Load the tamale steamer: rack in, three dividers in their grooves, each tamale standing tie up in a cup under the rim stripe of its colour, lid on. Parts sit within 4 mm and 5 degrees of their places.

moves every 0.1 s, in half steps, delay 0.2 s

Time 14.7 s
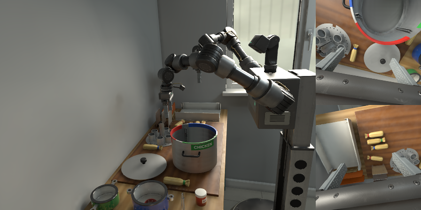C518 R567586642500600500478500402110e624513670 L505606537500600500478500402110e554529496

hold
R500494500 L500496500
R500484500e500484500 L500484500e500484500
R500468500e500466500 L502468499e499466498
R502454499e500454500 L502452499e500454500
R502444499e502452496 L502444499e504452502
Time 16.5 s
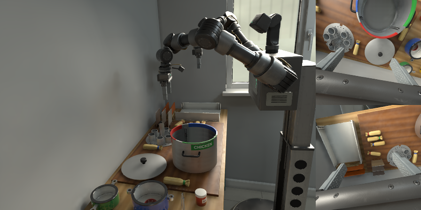C518 R567561642500600500478500402110e624487670 L505581537500600500478500402110e553504496

hold
L502498499 B503500494
B510500479
B518499463
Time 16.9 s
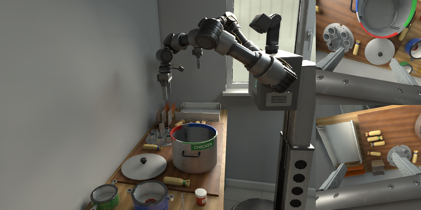C518 R568561642500600500478500403110e625487670 L505581538500600500478500403110e553504497

L493502508 B521499457
B518499466
L500500504 B509500483
L507496492
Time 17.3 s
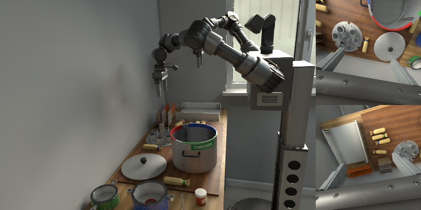C518 R570561653500600500468500405110e629487675 L497581556500600500468500405110e543504508

hold
hold
hold
hold
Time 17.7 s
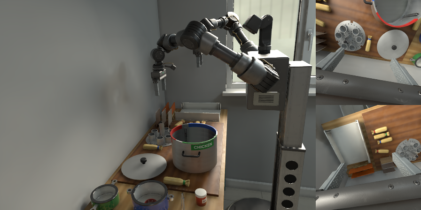C518 R571560655500600500466500406110e631487676 L496580558500600500466500406110e539504513

hold
hold
hold
hold
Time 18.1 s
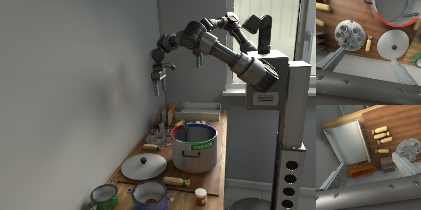C518 R570561656500600500466500406110e631487676 L495581560500600499466500406110e540504513

hold
L497514511500504500460
L496530525500512500460
L494552542500520500460
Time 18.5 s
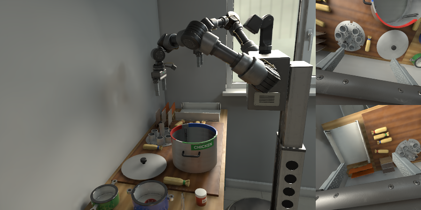C518 R571560654500600500466500406110e631487676 L496581558500600500466500406110e540504512

L493568552500528500500
L492582559500534500460e480562557
L493586566500536500463
L492588567501536502500
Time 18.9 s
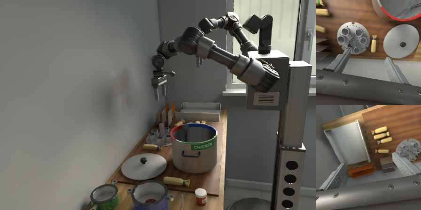C518 R571561655500600500466500406110e631487676 L495593568501600500451500413075e537510519

L490588568501536502500e492578567
L492590567501536502500e497586573
L493588566500534500500e509588577
L493584557500530500500e516586574
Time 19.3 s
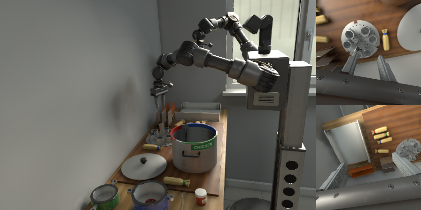C518 R571561655500600500466500406110e631487676 L493612582500600500430500429045e534525533

L494574547501526502500e518580561
L496554530501516502500
L498534513501506502500
L498516501
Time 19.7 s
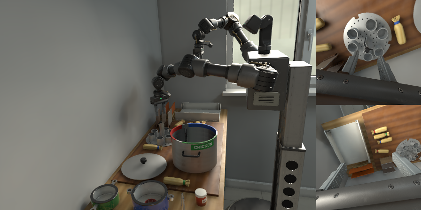C518 R571561655500600500466500406110e631487676 L492629593501600500416500445045e538544549

hold
hold
hold
hold
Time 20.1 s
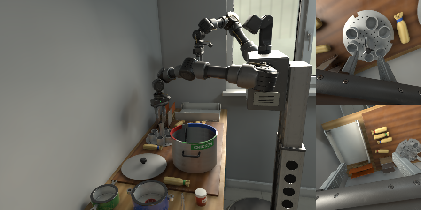C518 R571561655500600500466500406110e631487676 L492632594500600500416500446045e538548551

hold
L500502500
L500508500
L500522500
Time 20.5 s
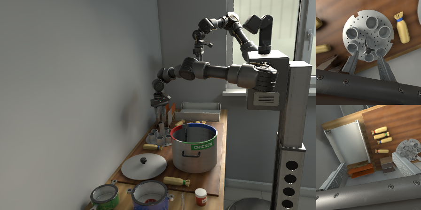C518 R571561655500600500466500406110e631487676 L492632594500600500416500446045e538548551

L499532503500502500500
L499538503
L498536501
L500528500
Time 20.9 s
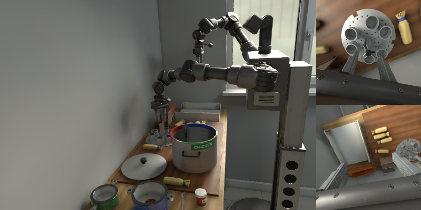C518 R571561655500600500466500406110e631487676 L492638595500600500415500447045e539553553

L500516500
L502508499
hold
hold
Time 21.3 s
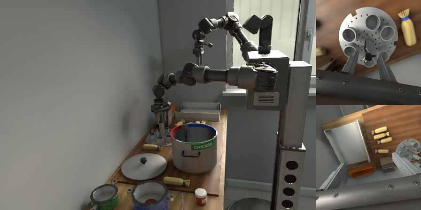C518 R571561655500600500466500406110e631487676 L491642595500600500415500447045e539556553

hold
L499498498500500500460
L499498498500500500460
L500500500500500500460
L500500500500500500472
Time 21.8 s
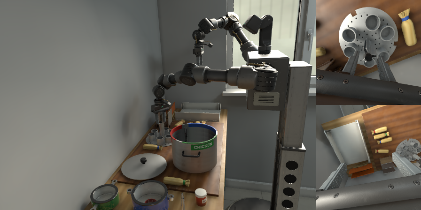C518 R571561655500600500466500406110e631487676 L491642595500600500415500447035e539556553

hold
hold
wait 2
R493510499500494500460 L500494500
R482522496500486500460 L500482500
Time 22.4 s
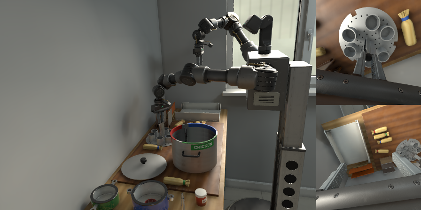C518 R571561655500600500466500406110e631487676 L491642595500600500415500447015e539556553

R467538494500474500460 L502458499
R453552494501466502460 L505436497
R448562493501460502460 L517414493500498500500
R445566492501456502460 L527400487
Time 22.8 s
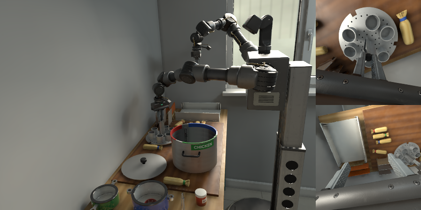C518 R564568654500600500483500401076e624490676 L492635594500600500415500447015e538550552

R444566490501456502466 L537396479e487406445
R444566490501456502500e436544497 L543398471502498499500e491406436
R444566490502456503500e440546495 L548402464e493412431
R442568491502456503500e440550495 L550406454500498500500e498418428
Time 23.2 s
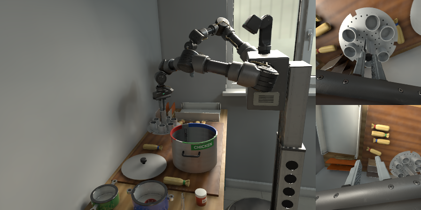C518 R552582653499600500515501401028e610498674 L499614591500600500416500446015e536531541

R443564493501456502500e441552492 L550414446499498498500e505416424
R445566492501456502500 L551422437e508422417
R443566493501456502500e445556488 L553434424499498498500e507434407
R442566491502456503500 L553448415500496500500e512440404
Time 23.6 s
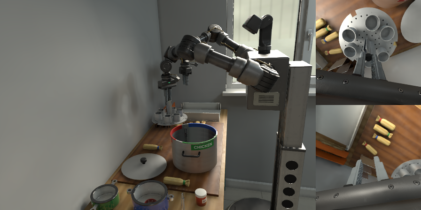C518 R540597651498600501546501411028e597508672 L509596580500600500417500445015e536514524

R442566491502456503500 L553462406e515448397
R444566490502458503500e451558475 L552476402499498498500e512466395
R442566491502456503500e450564473 L549488396499498498500e506482393
R443566493503456501500e453566469 L545498397e506494393
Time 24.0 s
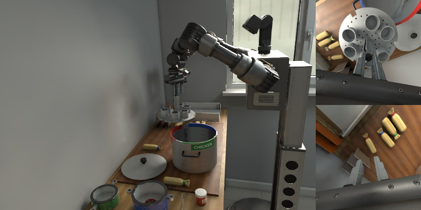C518 R527611649497600501572503431028e586521667 L520588561499600500418500443015e538504502

R441566494503456501500e453566462 L542506396499498498500e510502391
R445566492504458502500e459568459 L540512397e512508395
R452562493504464502500e465564462 L539516395499498498500e515514397
R463556496501472502500e472562467 L539520398e519518400
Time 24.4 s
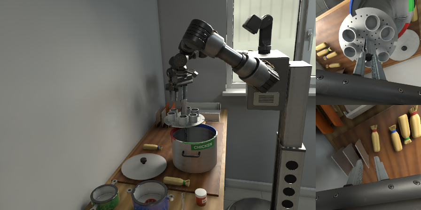C518 R517624648497600501588504453028e578531661 L528588542499600500418500442015e539503485

R478542498501484502500e483544482 L534524414e517522417
R491526500501494502500 L526524440e512522440
R498512501 L515520466e505518468
L507514489e499510487
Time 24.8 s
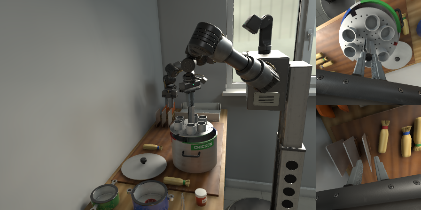C518 R510635647496600502595505470028e572545654 L535594521500600500419500442015e543508462

L502508499e496504498
hold
hold
hold
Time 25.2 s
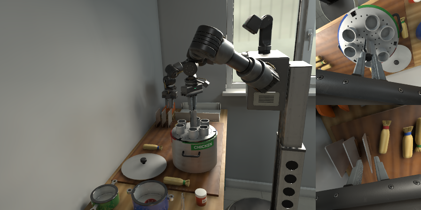C518 R510635647495600502595505470028e572545654 L536596519500600500419500442015e543510460

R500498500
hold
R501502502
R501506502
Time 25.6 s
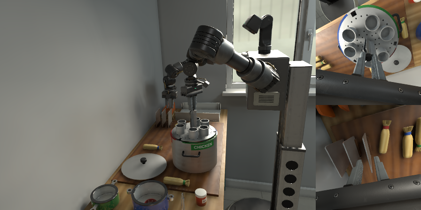C518 R510635647495600502595505470028e572545654 L536596519500600500419500442015e543510460

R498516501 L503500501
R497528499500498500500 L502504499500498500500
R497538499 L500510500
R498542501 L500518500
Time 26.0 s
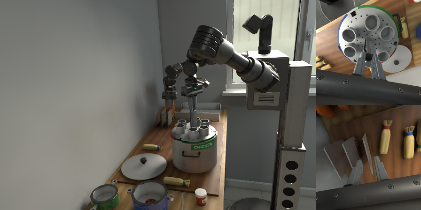C518 R509639647495600502595505470028e571547653 L536597519500600500419500441015e543510461

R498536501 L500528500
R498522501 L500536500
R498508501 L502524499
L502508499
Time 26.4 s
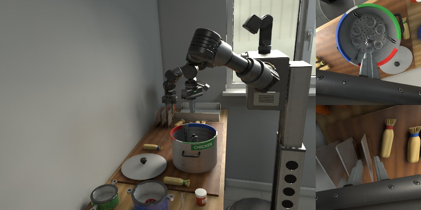C518 R509646647495600502595505470028e570552652 L536601519500600499419500441000e541512461

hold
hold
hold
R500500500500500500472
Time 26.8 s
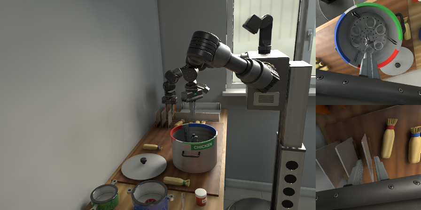C518 R509646647495600502595505470028e570553652 L536604519500600500419500441000e540514461

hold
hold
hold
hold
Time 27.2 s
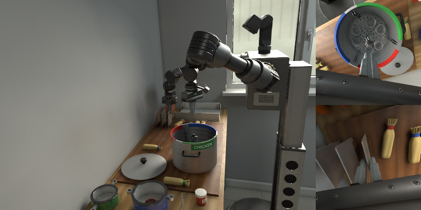C518 R509646647495600502595505470003e570553652 L536604519500600500419500441000e540514461

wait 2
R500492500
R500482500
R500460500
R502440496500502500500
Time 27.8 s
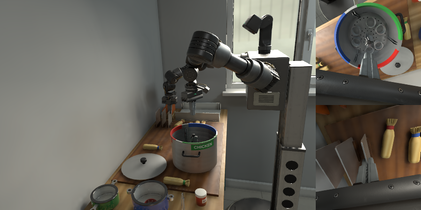C518 R509646647495600502595505470002e570553652 L536604519500600500419500441000e540514461

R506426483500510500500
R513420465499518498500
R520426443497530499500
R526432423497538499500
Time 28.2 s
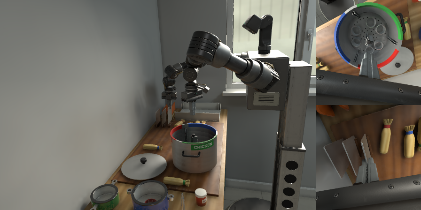C518 R509635646495600502594505468002e571545653 L536604519500600500419500441000e540514461

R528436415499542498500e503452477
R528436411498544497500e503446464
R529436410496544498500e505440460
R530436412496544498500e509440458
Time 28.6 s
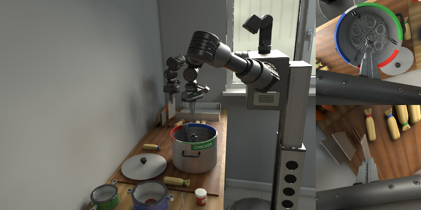C518 R514620632496600502583504445002e573535651 L536604519500600499419500441000e540514461

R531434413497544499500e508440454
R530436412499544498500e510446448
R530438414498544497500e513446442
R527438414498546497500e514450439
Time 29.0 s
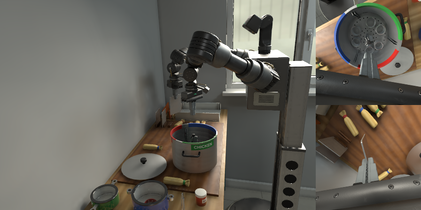C518 R520606613498600501561502421002e574522642 L536604519500600500419500441000e540514461

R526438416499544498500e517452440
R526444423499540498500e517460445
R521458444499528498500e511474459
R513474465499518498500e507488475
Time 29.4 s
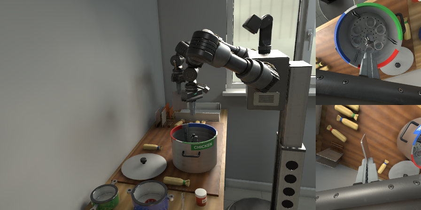C518 R526593594499600501532501405002e577512630 L536604519500600500419500441000e540514461

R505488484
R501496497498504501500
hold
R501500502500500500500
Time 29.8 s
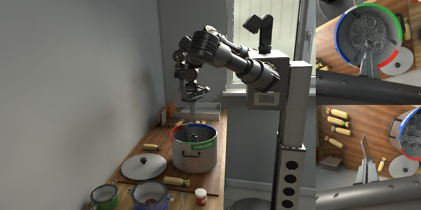C518 R529587585501600500518500402002e579508623 L536604519500600500419500441000e540514461

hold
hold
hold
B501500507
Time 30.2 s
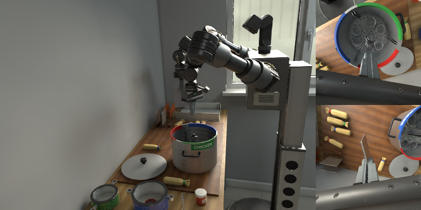C518 R529587586500600500517500401002e579508623 L536604519500600500419500441000e540514461

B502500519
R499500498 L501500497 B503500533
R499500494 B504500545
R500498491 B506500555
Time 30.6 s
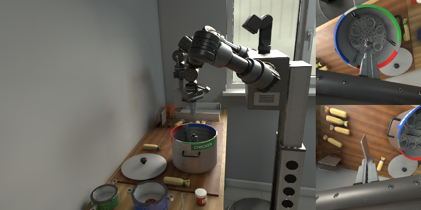C518 R528587583500600500520500402002e577508622 L537603517500600499421500439000e542514459

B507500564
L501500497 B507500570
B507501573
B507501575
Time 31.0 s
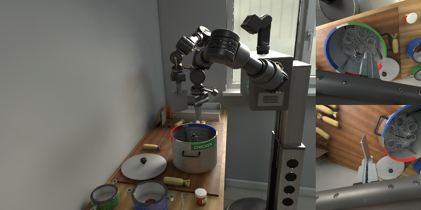C518 R522587562500600500535500406002e564508609 L542604498500600500431500427000e556514442

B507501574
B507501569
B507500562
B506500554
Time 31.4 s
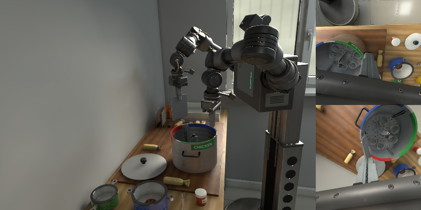C518 R520587533500600500555500417002e551508588 L554604475500600500449500414000e581514424

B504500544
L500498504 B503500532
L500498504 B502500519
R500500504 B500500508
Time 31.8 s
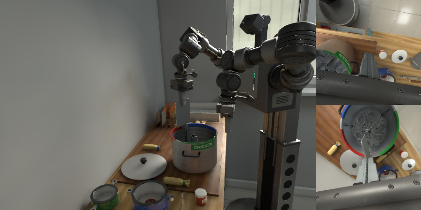C518 R523587511500600501568500427002e544508571 L566604460500600500465500406000e601514414

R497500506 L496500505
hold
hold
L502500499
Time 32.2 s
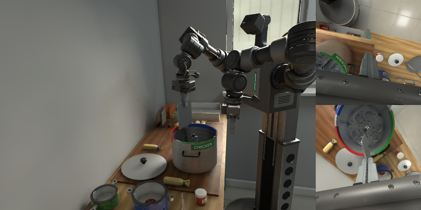C518 R524587508500600500571500430002e543508567 L568604458500600500468500405000e605514413

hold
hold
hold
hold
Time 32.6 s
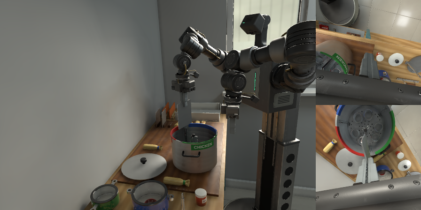C518 R524587508500600500571500429002e543508567 L568604457500600500468500405000e605514413

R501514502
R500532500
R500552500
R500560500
